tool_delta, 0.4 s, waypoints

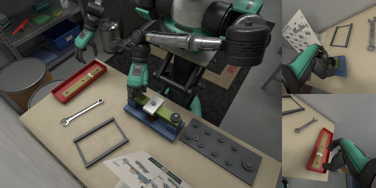R -273 589 669, 1 100 0, -75 1 -67, 54, tips 15 12 125, 24 81 125, 7 81 125, -10 40 66, -22 39 60. L -44 586 445, -1 100 0, 20 0 98, 16, tips 17 -26 106, 17 -69 108, 7 -43 75, -10 -40 66, -22 -39 59. Base. Camera 1542, -2 80 60, 100 3 0

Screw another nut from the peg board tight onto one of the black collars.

R500500499500500500499t500501500i500500500m500500500r500500499l500500500 L500503500501499405501i500500500m500500500l500499499 B500500500
